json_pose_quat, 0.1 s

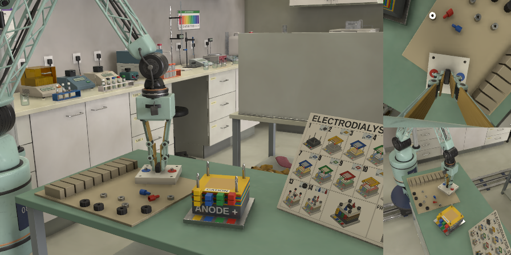R 650 0 910, 0 0 -100, -100 -2 0, 17. Base. Camera 1005 -1465 1397, -15 96 -23, 99 15 -3
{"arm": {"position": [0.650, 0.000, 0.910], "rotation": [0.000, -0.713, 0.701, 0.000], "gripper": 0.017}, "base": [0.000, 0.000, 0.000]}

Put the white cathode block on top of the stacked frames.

{"arm": {"position": [0.653, -0.001, 0.936], "rotation": [0.000, -0.716, 0.698, 0.000], "gripper": 0.009}}
